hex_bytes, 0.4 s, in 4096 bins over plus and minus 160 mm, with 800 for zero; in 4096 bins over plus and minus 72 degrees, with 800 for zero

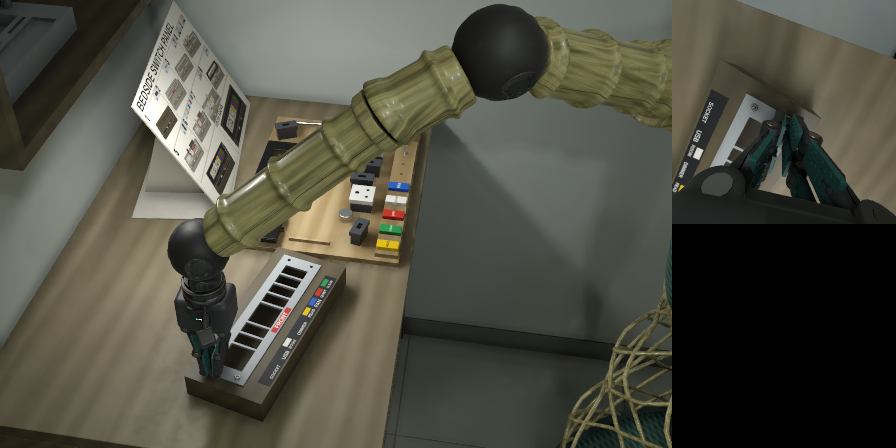R -190 1022 861, -1 100 0, -99 -1 17, 8. Base. Camera 1868, 0 65 76, 100 0 0

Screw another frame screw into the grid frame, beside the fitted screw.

7FF802801802800807D74800800800
